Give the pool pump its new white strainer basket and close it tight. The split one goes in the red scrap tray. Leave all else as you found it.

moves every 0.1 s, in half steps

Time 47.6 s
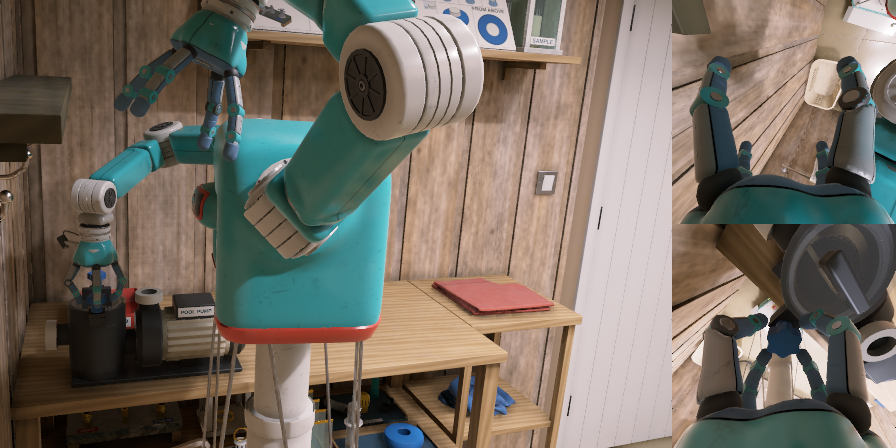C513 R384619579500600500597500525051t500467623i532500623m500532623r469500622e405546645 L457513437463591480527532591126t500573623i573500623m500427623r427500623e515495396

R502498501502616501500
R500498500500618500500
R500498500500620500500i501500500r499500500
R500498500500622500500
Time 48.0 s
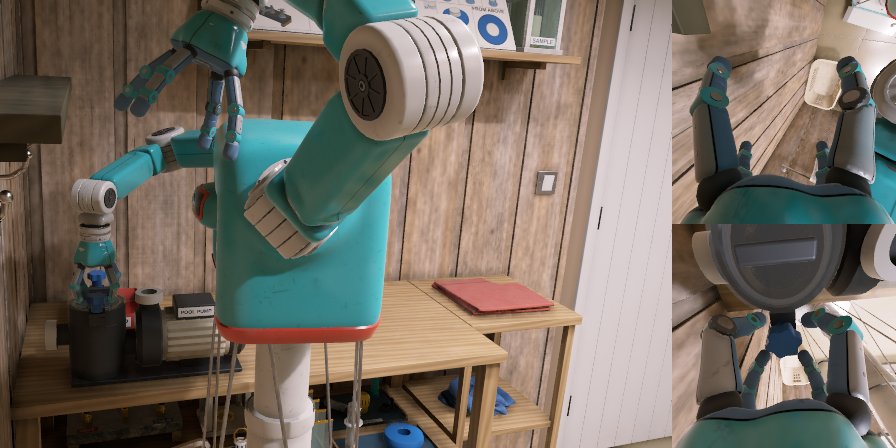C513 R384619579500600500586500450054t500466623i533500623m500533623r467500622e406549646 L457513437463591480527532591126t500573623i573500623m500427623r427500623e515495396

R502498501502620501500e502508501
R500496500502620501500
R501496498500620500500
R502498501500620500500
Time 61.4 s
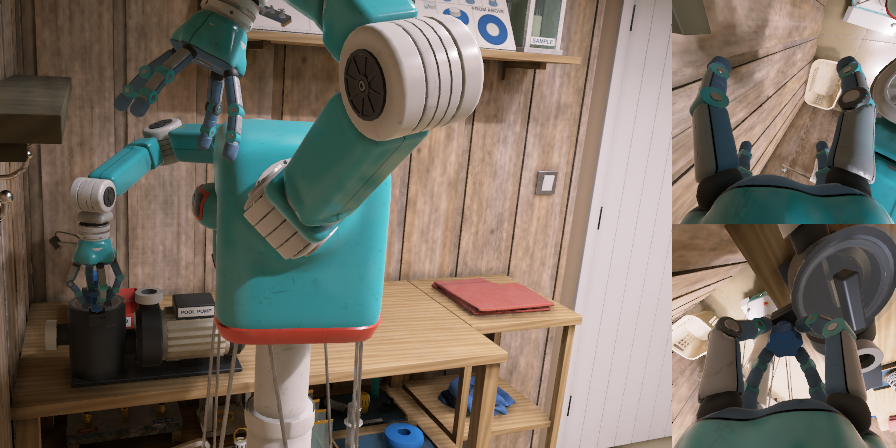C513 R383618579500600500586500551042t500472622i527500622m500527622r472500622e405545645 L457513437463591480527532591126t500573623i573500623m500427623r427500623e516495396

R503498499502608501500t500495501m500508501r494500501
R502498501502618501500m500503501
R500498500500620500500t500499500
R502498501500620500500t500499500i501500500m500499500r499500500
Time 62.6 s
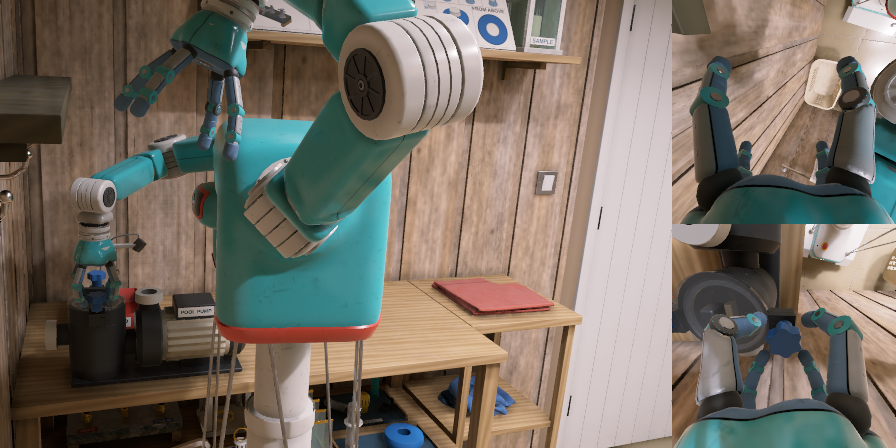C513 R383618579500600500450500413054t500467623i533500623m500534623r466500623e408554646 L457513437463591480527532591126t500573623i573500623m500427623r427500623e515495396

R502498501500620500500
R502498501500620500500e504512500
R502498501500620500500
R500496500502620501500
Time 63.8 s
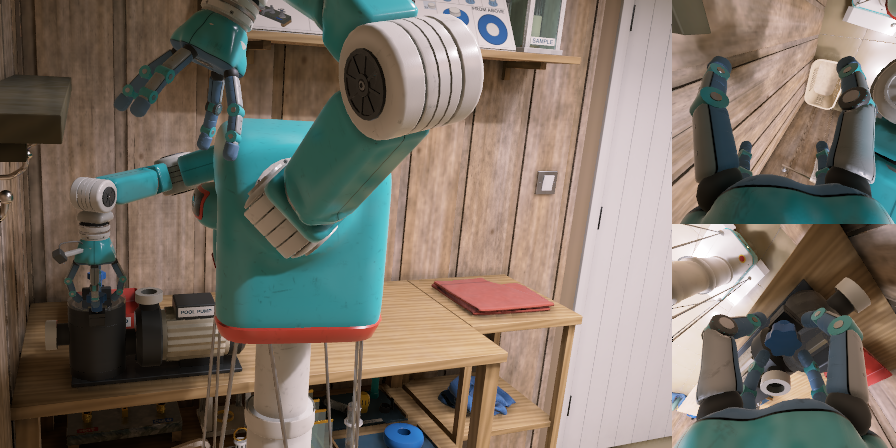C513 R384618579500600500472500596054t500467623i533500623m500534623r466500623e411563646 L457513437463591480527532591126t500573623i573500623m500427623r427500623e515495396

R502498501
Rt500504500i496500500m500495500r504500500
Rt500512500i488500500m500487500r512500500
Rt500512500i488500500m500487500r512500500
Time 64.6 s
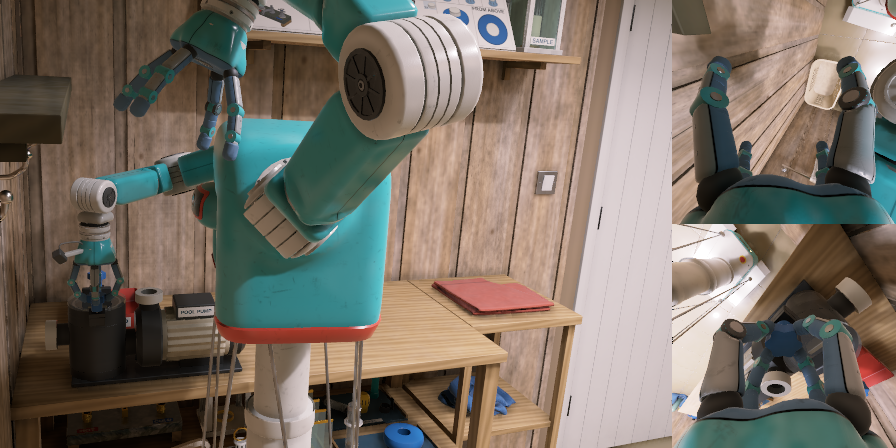C513 R384619579500600500472501596029t500478622i522500622m500521622r478500621e411563646 L456513437463591480527532591126t500573623i573500623m500427623r427500623e515495396

R500496500500474500500t500528482i463500473m500462472r538500473
R500494500500448500500t500528482i463500473
R502494501500420500500m500462472
R502494501499398502500
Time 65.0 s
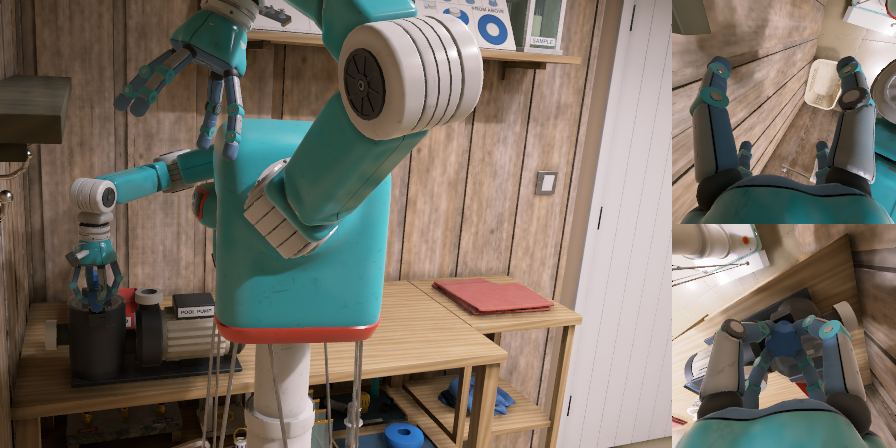C513 R384619579500600500433500574029t500479622i521500621m500521622r479500621e410562646 L456513437463591480527532591126t500573623i573500623m500427623r427500623e515495396

R502494501499390502500
R502494501500388500500
R502494501500388500500
R502494501500388500500
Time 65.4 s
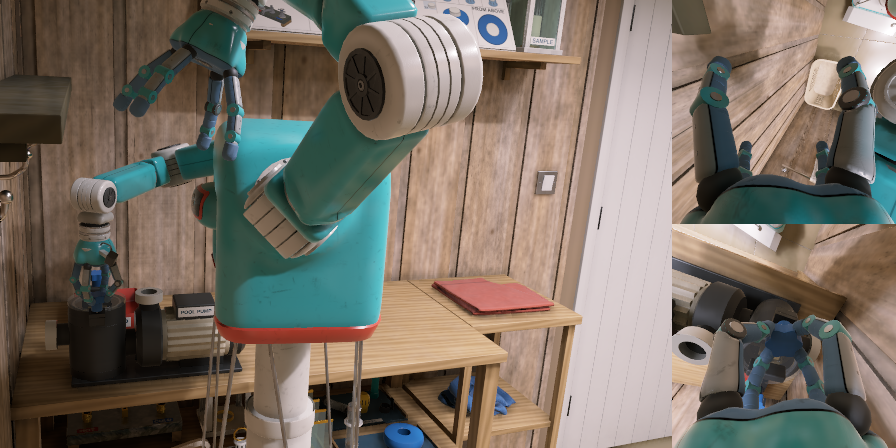C513 R384618579500600500400500500029t500479622i521500621m500521622r479500621e409558646 L456513437463591480527532591126t500573623i573500623m500427623r427500623e515495396

R502494501500388500500
R502494501498388499500
R501494503498390499500
R501494503500390500500e493480497
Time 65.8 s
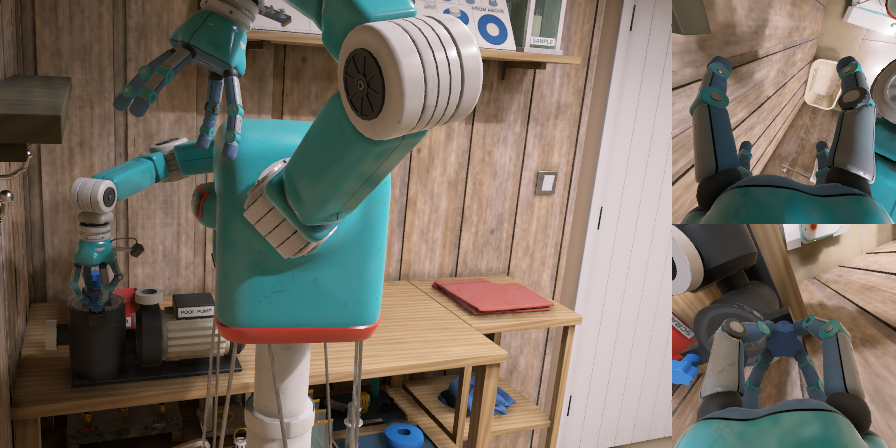C513 R383618579500600500433500426029t500479622i521500622m500521622r479500621e408555647 L456513437463591480527532591126t500573623i573500623m500427623r427500623e515495396

R502494501500388500500
R501494503500388500500
R501494503500388500500
R501494503500388500500
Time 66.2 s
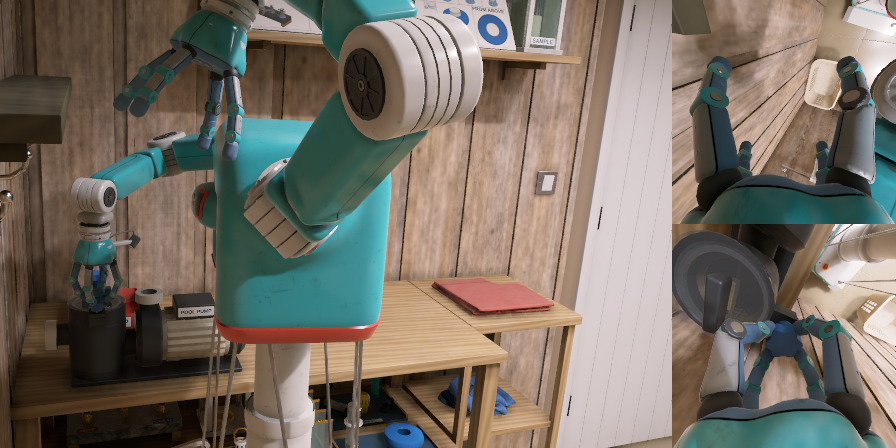C513 R383618579500600500510500401029t500479622i521500621m500521622r479500621e407552646 L456513437463591480527532591126t500573623i573500623m500427623r427500623e515495396

R501496503500388500500
R501496503500388500500
R501494503500388500500
R501494503500388500500
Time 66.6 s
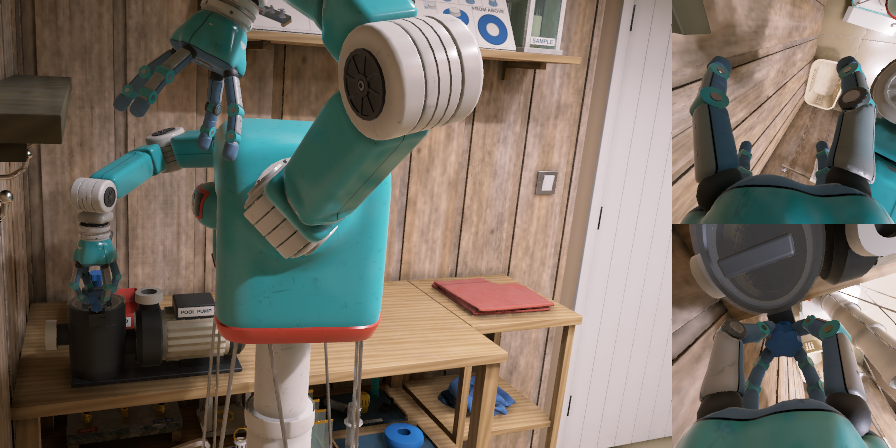C513 R384618579500600500580500441029t500479622i521500621m500521622r479500621e406549646 L456513437463591480527532591126t500573623i573500623m500427623r427500623e515495396

R501496503500388500500
R501496503500388500500e494480498
R501494503500390500500
R499496502500390500500
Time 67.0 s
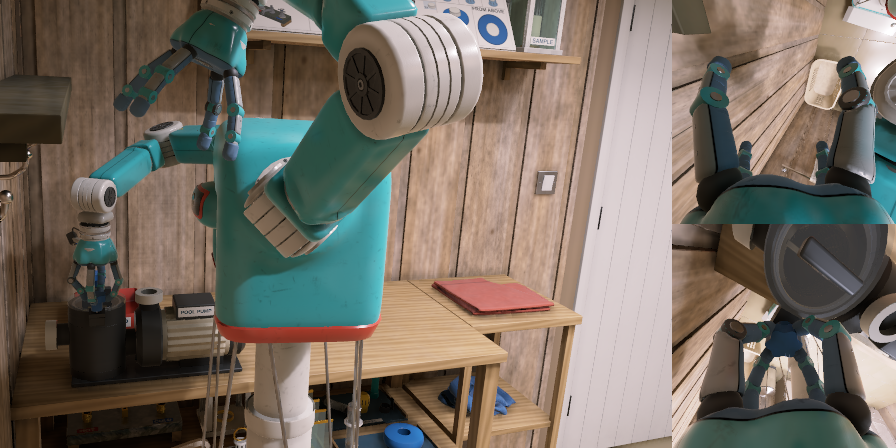C513 R383618579500600500600500509029t500479622i521500621m500521622r478500621e405546645 L456513437463591480527532591126t500573623i573500623m500427623r427500623e515495396

R499496502500388500500t500527483i463499474m500463472r537499474
R501494503498396499500
R501496503500434500500
R499496502500476500500
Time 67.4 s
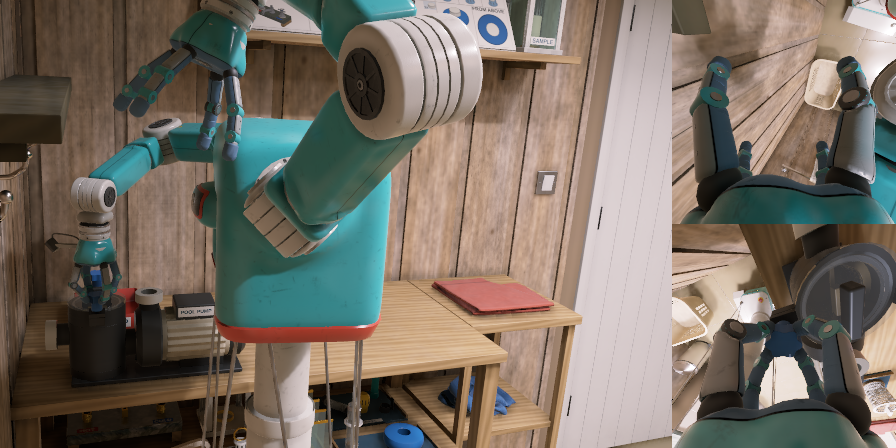C513 R383618579500600500570500572029t500479622i521500622m500521622r478500622e405544645 L456513437463591480527531591126t500573623i573500623m500427623r427500623e515495396

hold
hold
Rt500521488i471499482m500470481r530499482
Rt500508497i489500496m500489496r511500496
R501496503500506500500t500499500i501500500m500501500r499500500
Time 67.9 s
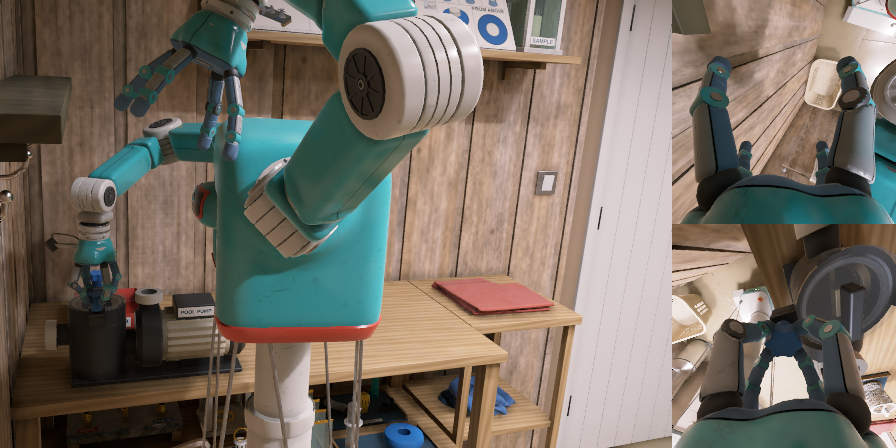C513 R383618579500600500570500572030t500478622i522500622m500522623r477500622e405544645 L457513437463591480527532591126t500573623i573500623m500427623r427500623e515495396

R501496503500516500500t500498500i502500500m500502500r498500500
R500498500502536501500t500497500i503500500m500503500r498500500
R500498500502560501500t500497500i503500500m500503500r497500500
R502498501500586500500t500491500i509500500m500510500r492500500
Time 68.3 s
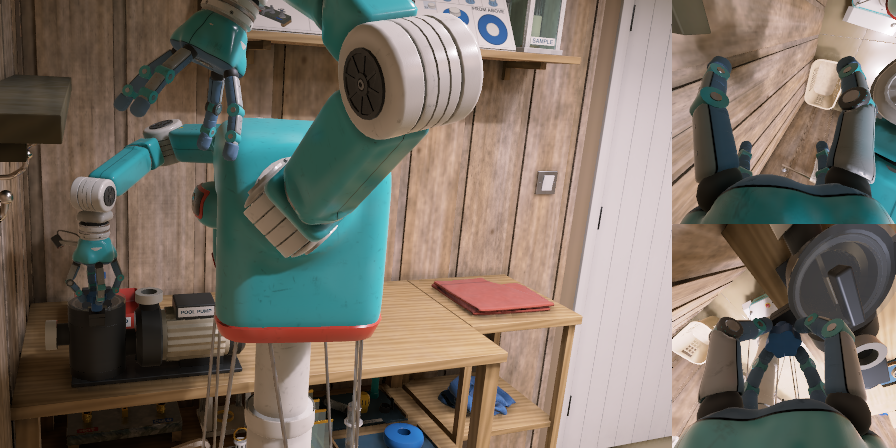C513 R383618579500600500586500551038t500474622i525500622m500525623r475500622e405545645 L457513437463591480527532591126t500573623i573500623m500427623r427500623e515495396

R503498499500608500500t500491501i508500501m500511500
R503498499500618500500t500495501i507500501m500508500
R502498501500620500500m500503500
R502498501502620501500r498500501e502510501
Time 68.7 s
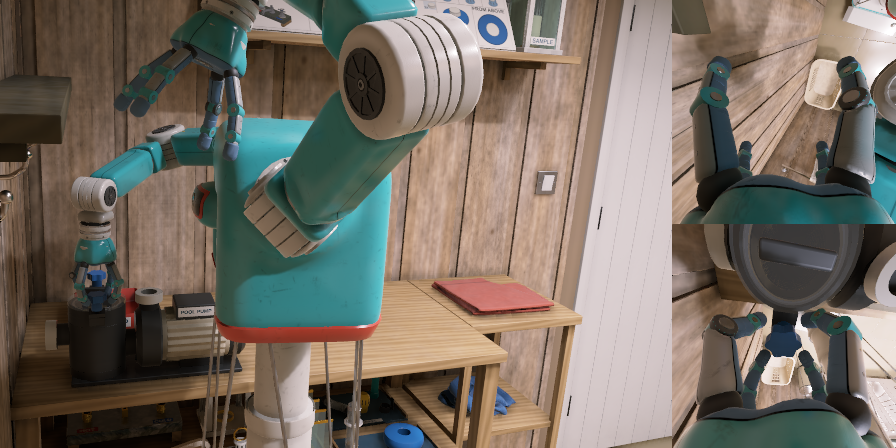C513 R383618579500600500591500459054t500467623i533500623m500535623r468500622e406548646 L457513437463591480527532591126t500573623i573500623m500427623r427500623e515495396

R501498498502620501500m500499500
R501498498500620500500
R502498501500620500500t500499500
R501496503500620500500
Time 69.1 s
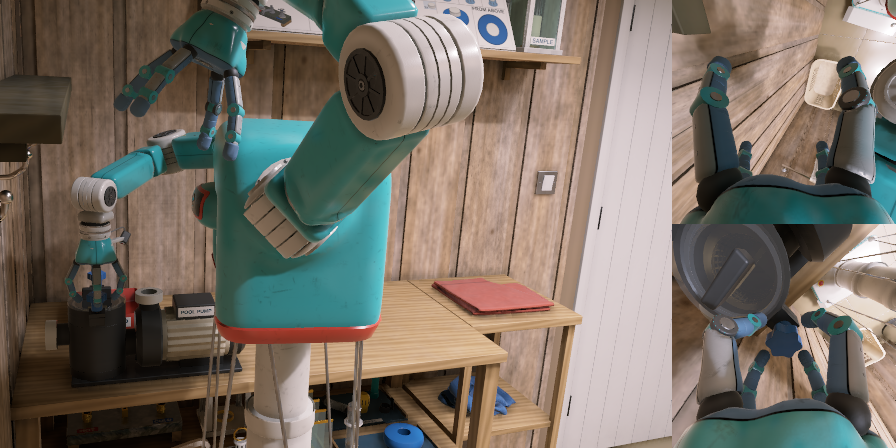C513 R384618579500600500536500407054t500467623i533500623m500534623r466500623e407550646 L457513437463591480527532591126t500573623i573500623m500427623r427500623e515495396

R502496501500620500500e503510499
R500498500500620500500
R500498500500620500500
R502498501501620498500
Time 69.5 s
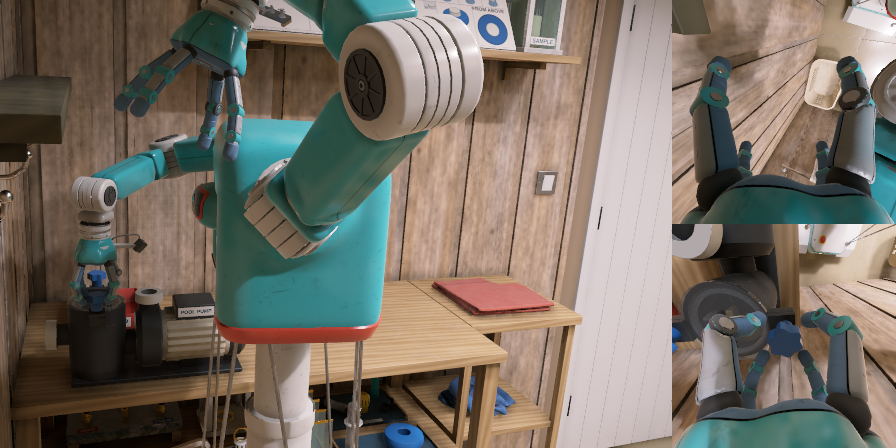C513 R384618579500600500440500420054t500466623i533500623m500534623r466500623e408553647 L457513437463591480527532591126t500573623i573500623m500427623r427500623e515495396

R502498501501620498500
R501498498500620500500
R501498498502620501500e503512499
R502498501502622501500
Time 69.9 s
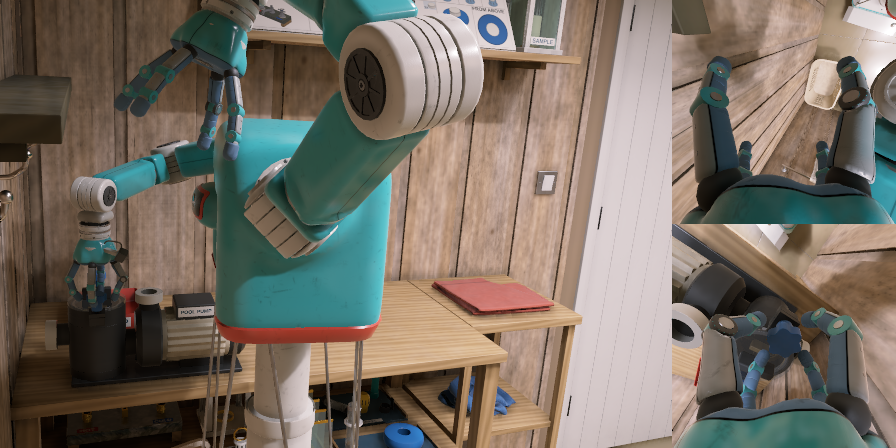C513 R384618579500600500400500497054t500466623i533500623m500534623r466500623e409557646 L457513437463591480527532591126t500573623i573500623m500427623r427500623e515495396

R501498503500620500500
R502498501500620500500
R500496500500620500500
R500498500502620501500
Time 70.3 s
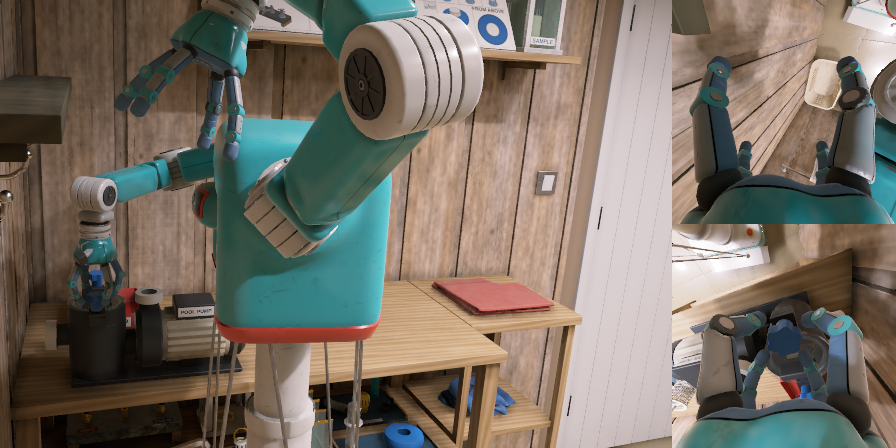C513 R384618579500600500427501568054t500466623i533500623m500534623r466500623e410561647 L457513438463591480527532591126t500573623i573500623m500427623r427500623e515495396

R502498501502612501500
R503498499500570500500
R503498499500526500500
hold
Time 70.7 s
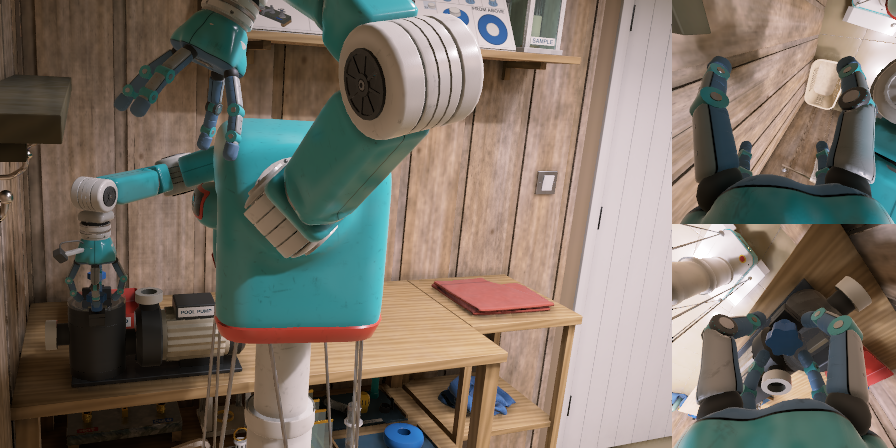C513 R384618579500600500473500596054t500466623i533500623m500534623r466500623e411564646 L457513437463591480527532591126t500573623i573500623m500427623r427500623e515495396

hold
Rt500505500i496500500m500496500r505500500
Rt500512500i488500500m500489500r513500500
Rt500512500i488500500m500489500
Rt500504499i494500499m500494500r503500499
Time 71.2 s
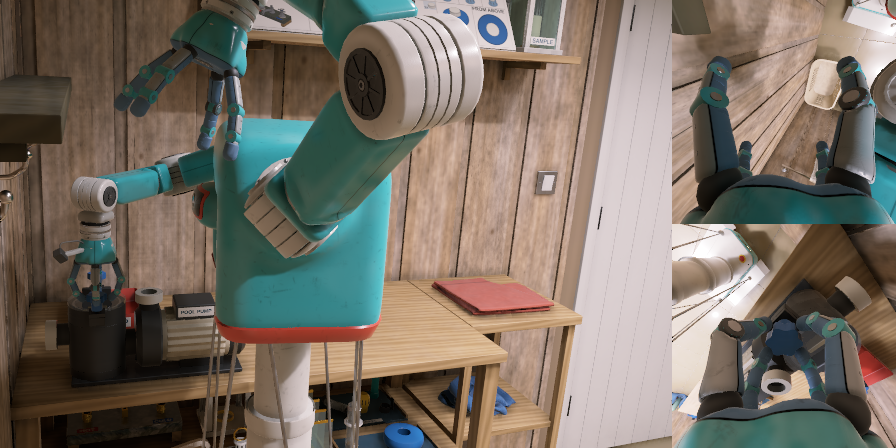C513 R384618579500600500473500596037t500476623i525500623m500526623r475500624e411564646 L457513437463591480527532591126t500573623i573500623m500427623r427500623e515495396

Rt500509497i487500495m500488496r513500495
Rt500516492i477500488m500479489r523500488
R502496501500496500500t500517492i476500488m500478489r524500488
R500496500500476500500t500518490i473500485m500476486r526500485
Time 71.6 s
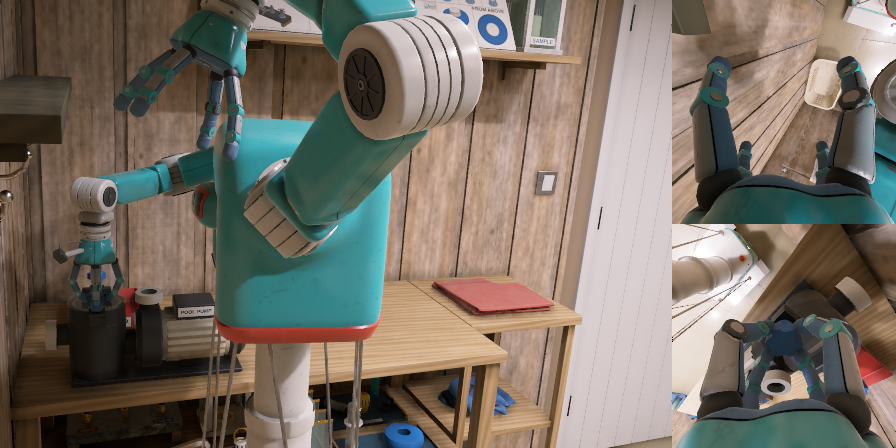C513 R384618579500600500471500596030t500478622i523500622m500521622r479500622e411564646 L456513437463591480527532591126t500573623i573500623m500427623r427500623e515495396

R500496500500452500500t500518491m500477487r525500486e495484502
R500494500500424500500
R498494499500402500500
R498494499498394499500
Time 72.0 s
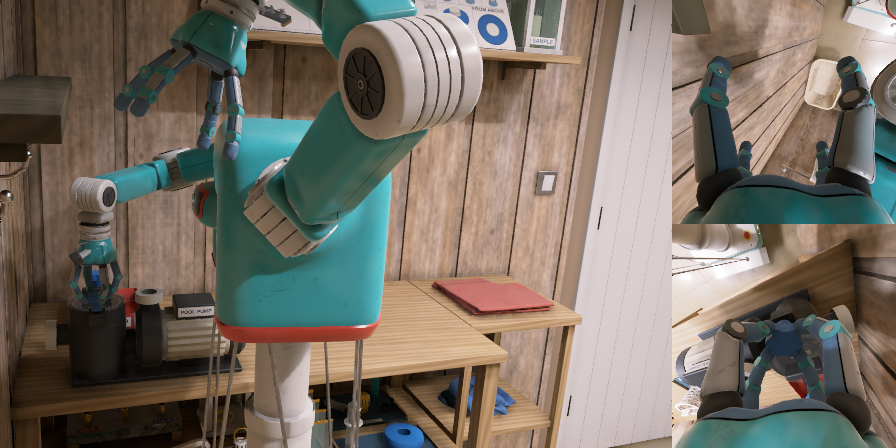C513 R384618579500600501427500568029t500478622i522500622m500521622r479500622e410560646 L456513437463591480527532591126t500573623i573500623m500427623r427500623e515495396

R498494499497392501500t500519490i472500484m500475486r527500484
R498494499497390501500t500518491i474500485m500476487r525500486
R498494499500390500500t500520489i471500482m500473484r528500483
R499494497500390500500t500523487i467500479m500470481r531500480
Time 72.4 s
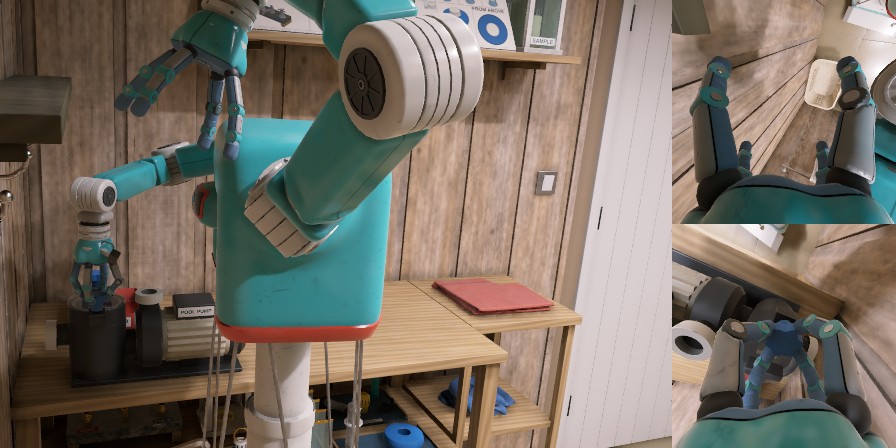C513 R383618579500600500400500494029t500478622i522500622m500521622r479500622e409557646 L457513438463591480527532591126t500573623i573500623m500427623r427500623e515495396

R501492498500392500500t500525485i465500476m500468478r534500476
R500492500498390499500
R500492500498390499500
R500492500499390502500m500468479r533500477
